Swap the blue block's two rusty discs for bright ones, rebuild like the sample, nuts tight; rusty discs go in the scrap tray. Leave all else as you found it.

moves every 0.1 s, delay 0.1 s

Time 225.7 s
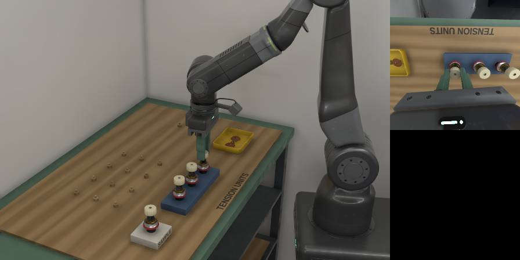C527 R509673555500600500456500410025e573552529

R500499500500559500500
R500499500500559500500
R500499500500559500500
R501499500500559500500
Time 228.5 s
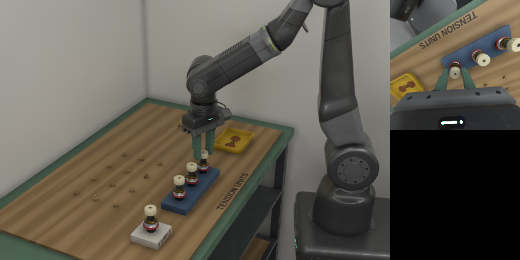C527 R509673555500600500434500425032e573552529

R501499500500441500500
R501499499500441500500
R500500499500441500500
R500500500500442500500
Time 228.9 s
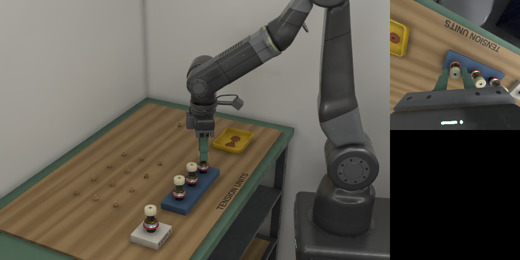C527 R510673555500600500517500401032e573552529

R500499500499442500500
R501499500499441500500
R501500500500441501500
R501500500500441501500
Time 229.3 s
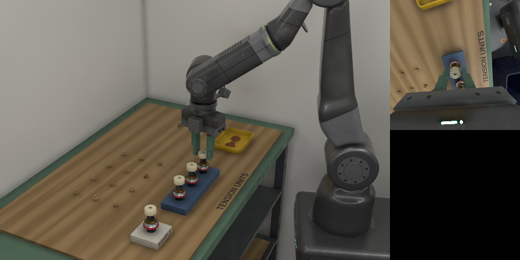C527 R509673555500600500592500461032e573552529

R501500500500441500500
R500500500500441500500
R500499500500442500500
R501499500500443501500
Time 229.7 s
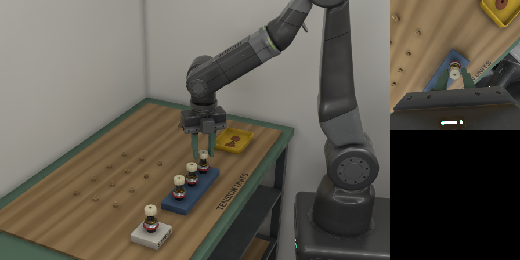C527 R509673555500600500588500548032e572552529

R501500500500449501500
R501500500500461500481
R500499500500487500500
R500499499500515500500
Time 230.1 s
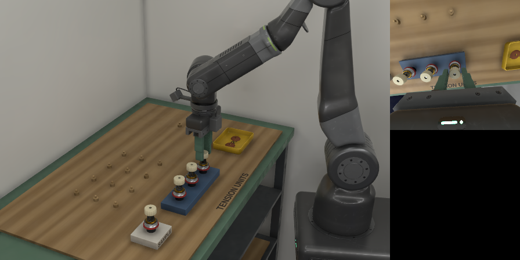C527 R510673555500600500542500591032e573552529

R501500499500537500500
R501500500500550500500
R501500500500556500500
R501500500500556500500
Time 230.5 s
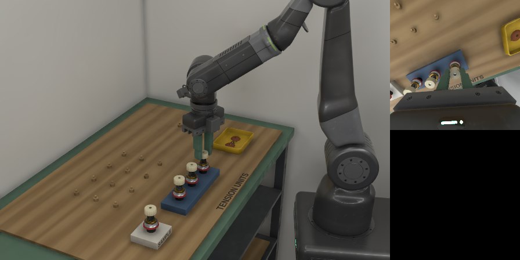C527 R509673555500600500578500562025e573552529

R501500500500556500500
R501500500500557499500
R500500500500557499500
R500500500500556499500
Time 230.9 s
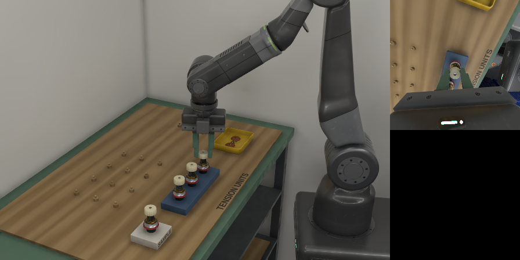C527 R509673555500600500596500470025e573552529

R500500500500556499500
R500500500500556500500
R500500500500557500500
R500500500500557500500
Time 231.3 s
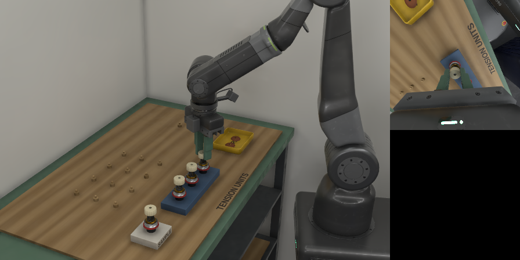C527 R510673555500600500550500414025e573552529

R500500500500556500500
R500500500500556500500
R500500500500557500500
R500500500500557500500
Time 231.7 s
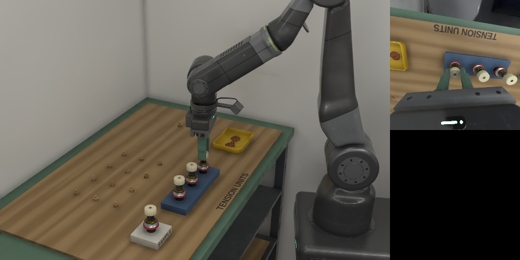C527 R510673555500600500467500405025e573552529

R500500500500556500500
R500500500500556500500
R500500500500556500500
R500500500500555500500
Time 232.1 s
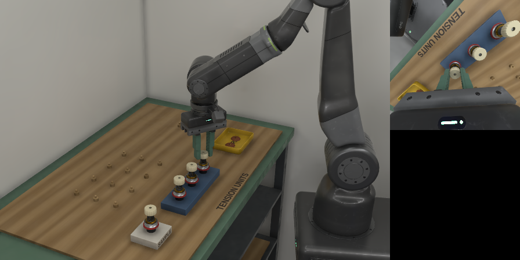C527 R509673555500600500407500463025e573552529

R500500500500549500500
R501500500500539500500
R501500500500522500500
R501500500500508500500
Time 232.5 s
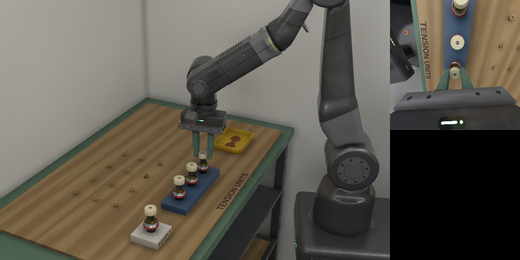C527 R509673555500600500407500538025e573552529

hold
hold
R501500500500515500500
R501500500500531500500
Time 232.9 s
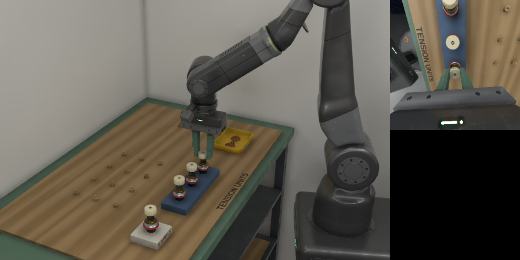C527 R509673555500600500409500541025e573552529

R501500500500536500500
R501500500500534500500
R501500500500522500500
hold
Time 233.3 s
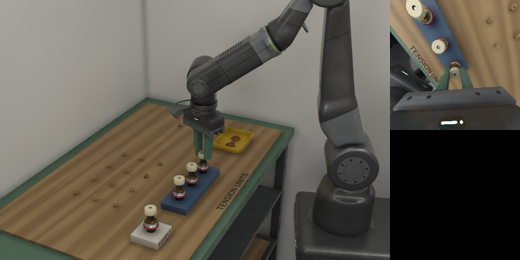C527 R509673555500600500438500579025e573552529

hold
hold
R500500500500516500500
R500500500500531500500
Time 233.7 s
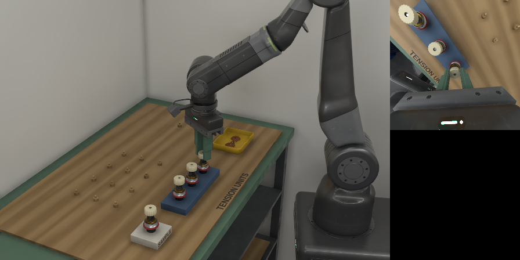C527 R509673555500600500446500584025e573552529

R501500500500536500500
R501500500500534500500
R501500500500521500500
hold
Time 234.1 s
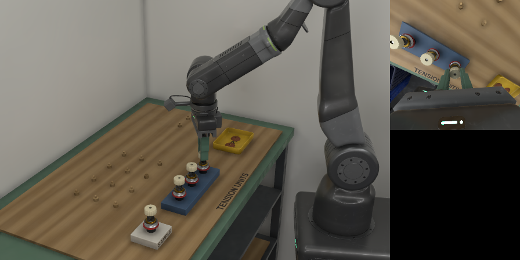C527 R509673555500600500489500599024e573552529

R501500500500502500500
hold
R501500500500501500510
R501500500500501500508
hold
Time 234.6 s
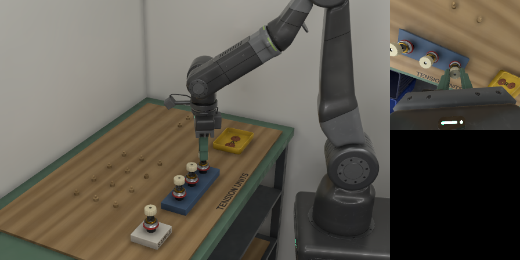C527 R509673555500600500494500600024e573552529

hold
hold
hold
R500499500500499500500
R500499500500490500500
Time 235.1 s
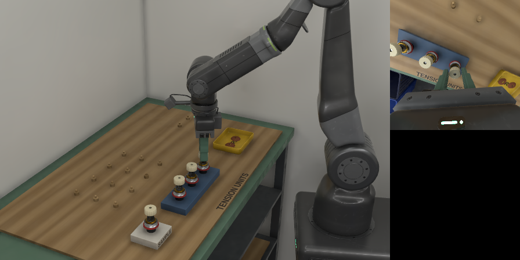C527 R510673555500600500495500600032e573552529

R500500500500478500500
R500500500500463500500
R501500500500450500500
R501500499500445500500
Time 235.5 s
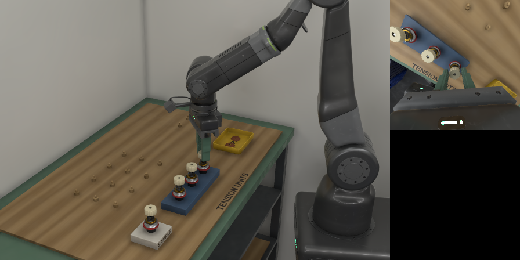C527 R509673555500600500463500593032e572552529

R501499499500444501500
R500499500499444500500
R500500500500446500500
R500500500500452500500
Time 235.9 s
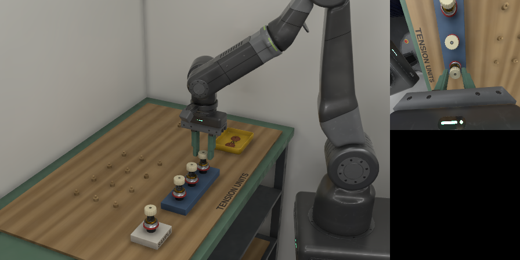C527 R509673555500600500403500524032e572552529

R501499500500461500481
R501499500500478500500
R501500500500493500500
hold
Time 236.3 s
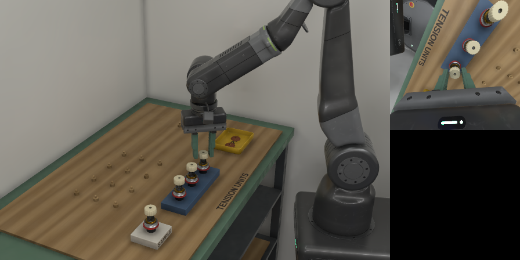C527 R509673555500600500402500478032e573552529

hold
hold
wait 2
R500500500500516500500
R500500500500531500500
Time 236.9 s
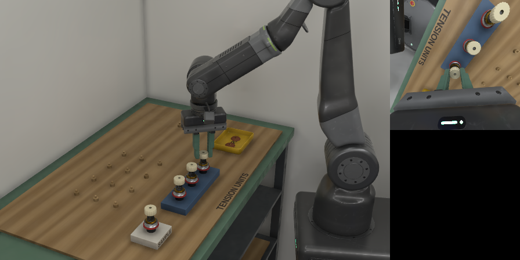C527 R509673555500600500401500487024e573552529

R500500500500536500500
R500500499500535500500
R500500499500523500500
hold
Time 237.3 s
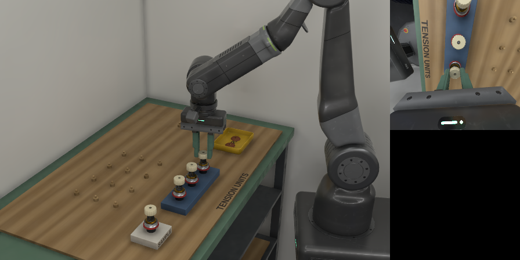C527 R509673555500600500405500531025e572552529

R500500500500503500500
hold
hold
R501500500500501500510
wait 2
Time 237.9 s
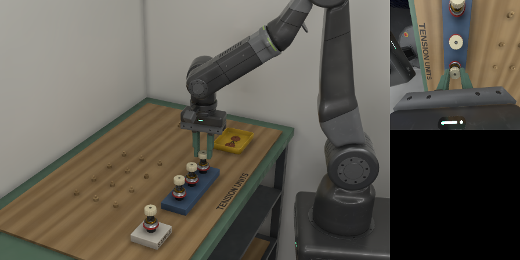C527 R509673555500600500405500532024e572552529

hold
hold
hold
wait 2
R500491500500497500500
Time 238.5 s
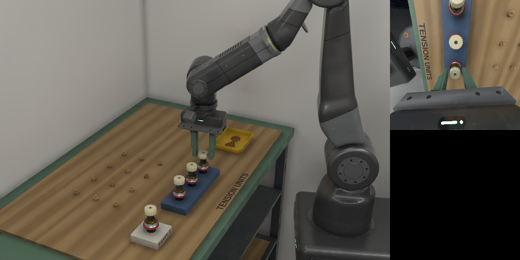C527 R510673555500600500406500533034e572552529

R500483499500493501500
R498483494500488501500
R495487487500484500500
R488493474500478499500
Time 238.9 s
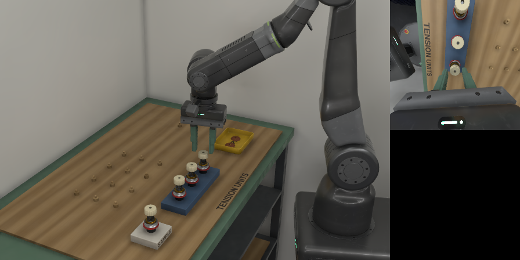C527 R509667553500600500402500520034e577551528

R482498461500474500500
R478500455500473500500
R478500454500473500500
R480500457499474500500
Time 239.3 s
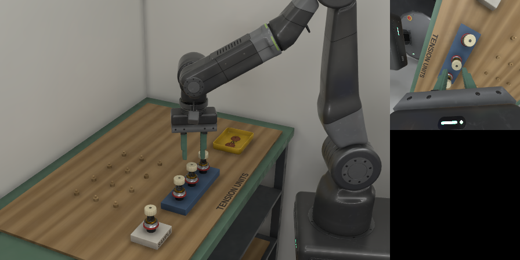C527 R502666539500600501401500486034e574552524

R484500464499477500500
R490503478499485500500
R496506491499492501500
hold
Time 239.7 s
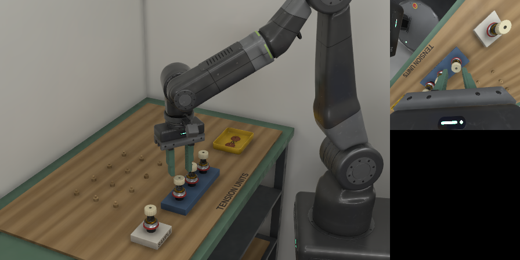C527 R495667523500600500411501455034e569553520

R501501501500499500500
hold
hold
R501504500
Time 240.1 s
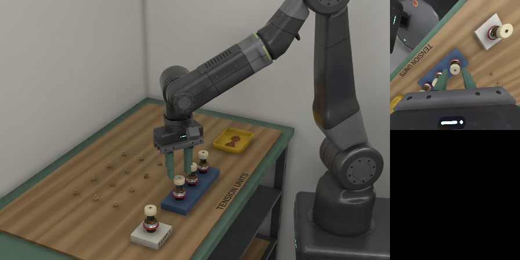C527 R494668523500600500412500452034e568553520

R501509500
R501511500
R501510500
R501506500
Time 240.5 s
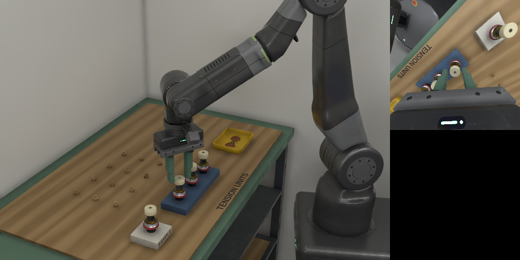C527 R494671523500600500412500452034e566554519

R501502500
hold
R500499500500500500479
hold
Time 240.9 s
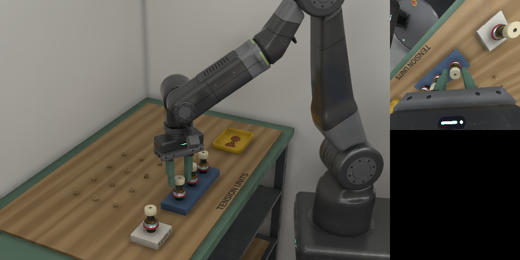C527 R494673523500600500412500452034e565554519

hold
hold
hold
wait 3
R501500500500516501500
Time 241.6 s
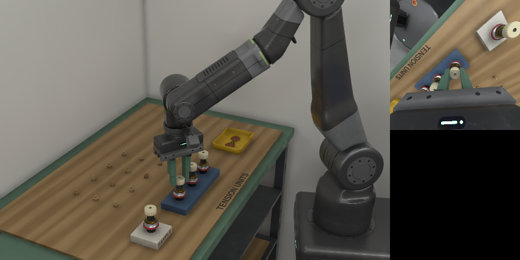C527 R494673523500600500412500452024e564554519

R501500500500531500500
R501500500500537500500
R500500501500536500500
R500500501500523500500
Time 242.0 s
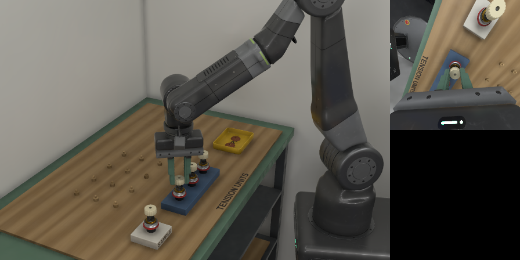C527 R494673523500600500400500498025e565554519

R501500500500509500500
hold
hold
R501500500500501500510
R501500500500501500509
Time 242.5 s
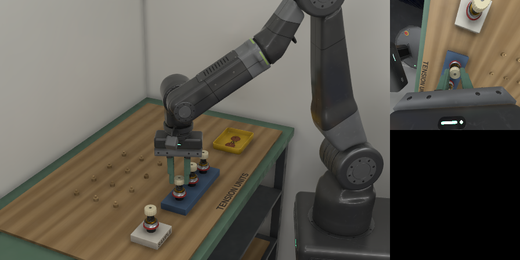C527 R494673523500600500400500505025e565554519

hold
hold
hold
hold
hold
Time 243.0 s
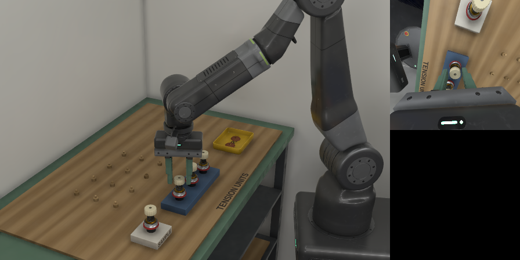C527 R494673523500600500400500506034e565554519

R500499500
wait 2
R501492500500500500536
R501483500
R501471500
R501461501
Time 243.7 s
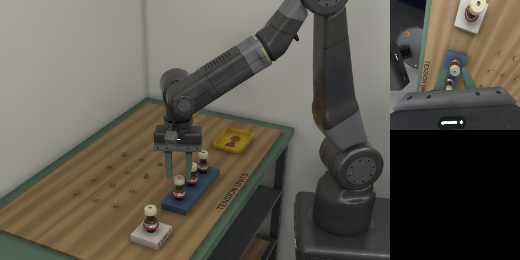C527 R494668523500600500400500506034e567554519

R501456501
R501458500
R501468500
R501479500
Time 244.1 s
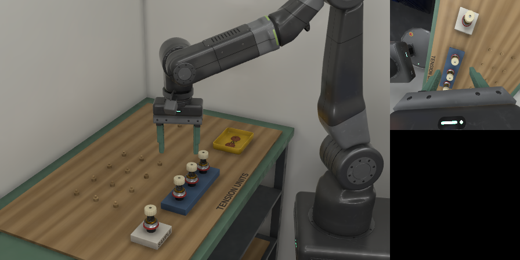C527 R494649523500600500400500506070e578551522

R500490500
hold
hold
hold
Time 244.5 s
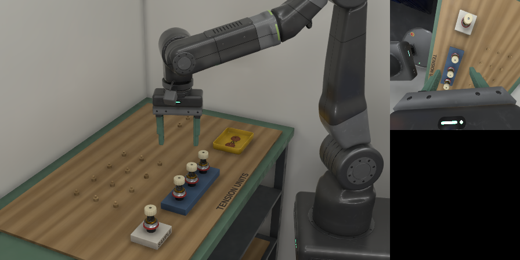C527 R494646523500600500400500506070e579551522

hold
hold
hold
hold
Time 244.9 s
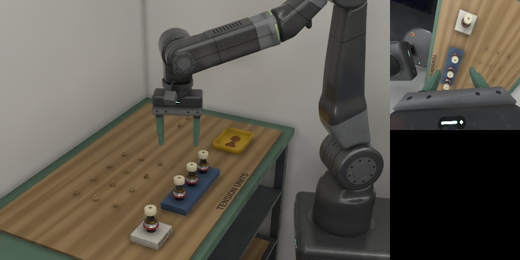C527 R494646523500600500400500506070e579551522

hold
hold
hold
hold
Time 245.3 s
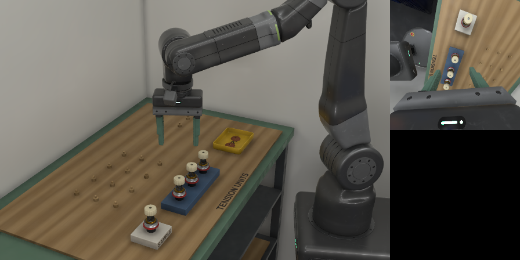C527 R494646523500600500400500506070e579551522

done
